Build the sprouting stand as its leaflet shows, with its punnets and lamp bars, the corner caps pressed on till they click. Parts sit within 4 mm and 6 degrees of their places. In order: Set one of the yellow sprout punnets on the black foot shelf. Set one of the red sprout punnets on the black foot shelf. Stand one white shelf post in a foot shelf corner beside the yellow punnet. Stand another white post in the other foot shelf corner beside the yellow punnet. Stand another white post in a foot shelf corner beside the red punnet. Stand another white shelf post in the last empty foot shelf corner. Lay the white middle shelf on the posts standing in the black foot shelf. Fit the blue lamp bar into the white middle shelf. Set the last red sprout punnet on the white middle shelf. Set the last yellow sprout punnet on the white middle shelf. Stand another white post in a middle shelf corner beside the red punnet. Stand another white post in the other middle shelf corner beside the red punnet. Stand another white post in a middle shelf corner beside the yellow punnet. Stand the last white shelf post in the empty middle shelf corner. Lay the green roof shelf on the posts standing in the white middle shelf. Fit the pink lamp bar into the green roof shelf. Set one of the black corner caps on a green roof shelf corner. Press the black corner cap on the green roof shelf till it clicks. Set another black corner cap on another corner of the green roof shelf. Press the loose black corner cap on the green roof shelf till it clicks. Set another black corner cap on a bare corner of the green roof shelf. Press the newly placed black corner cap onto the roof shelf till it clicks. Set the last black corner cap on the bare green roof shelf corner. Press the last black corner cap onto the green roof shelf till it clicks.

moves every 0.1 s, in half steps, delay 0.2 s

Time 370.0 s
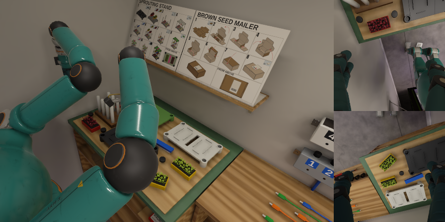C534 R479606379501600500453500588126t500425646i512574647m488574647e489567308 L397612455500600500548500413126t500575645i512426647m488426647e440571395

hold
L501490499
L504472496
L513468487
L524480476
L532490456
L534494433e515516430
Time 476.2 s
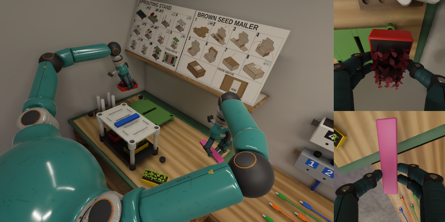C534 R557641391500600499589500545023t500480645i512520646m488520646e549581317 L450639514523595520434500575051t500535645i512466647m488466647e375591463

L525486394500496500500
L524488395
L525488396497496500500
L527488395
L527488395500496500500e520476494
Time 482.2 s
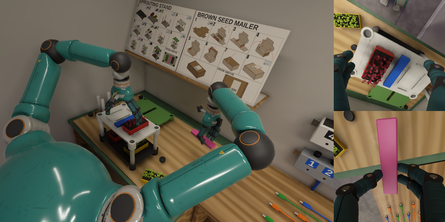C534 R552641409500600499580500560023t500480645i512520646m488520647e556581335 L463624419500600500405500531125t500572645i512429647m488429647e394571444

hold
hold
hold
L520506483
L543512464
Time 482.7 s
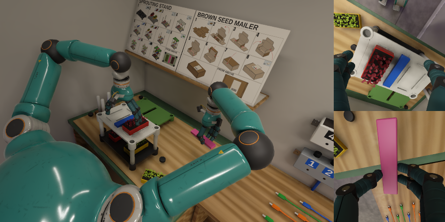C534 R552641409500600500580500560023t500480645i512520646m488520647e556581335 L463624419500600500405500531125t500572645i512429647m488429647e394571444

L564516445
L578520434e591488469
L582522430499498499500e596490459
L584524428e596498456
L580532432e591506455
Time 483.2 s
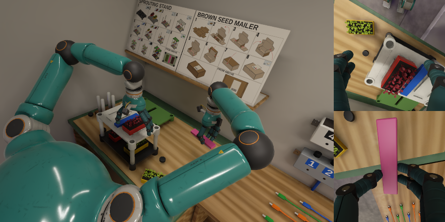C534 R552641409500600499580500560023t500480645i512520646m488520647e556581335 L480628404500600500405500530125t500572645i512429647m488429647e415569438

L574540435
L560560447
L545576463
L527586478e541532492
L513588490e528530500
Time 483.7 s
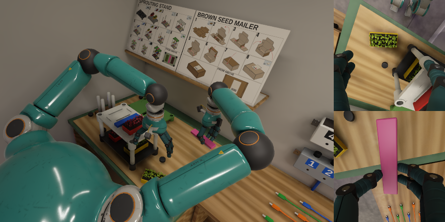C534 R552641409500600500580500560023t500480645i512520646m488520647e556581335 L499642389500600500405500530125t500572645i512429647m488429647e437574428

L501590496e523538508
L499588499e519538510
L499576501
L500558500
L500532500
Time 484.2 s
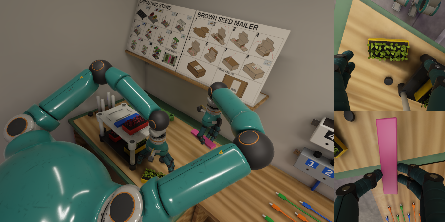C534 R552641409500600499580500560023t500480645i512520646m488520647e556581335 L500665388500600500405500530125t500572645i512429647m488429647e443584429

hold
hold
hold
L503516500
L504532501499500499500
L503542500
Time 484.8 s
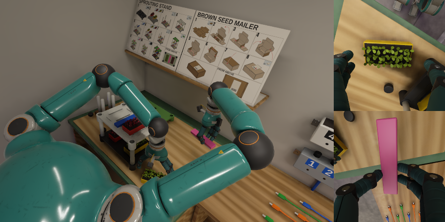C534 R552641409500600500580500560023t500480645i512520646m488520647e556581335 L500669388500600500405501530125t500572645i512429647m488429647e445586430

L501540499t500495500i500504500m500504500e511516497
L500536500t500494500i500505500m500505500
L500530500m500505500
L500518500t500497500i500504500m500505500
L500506500t500498500i500504500m500505500
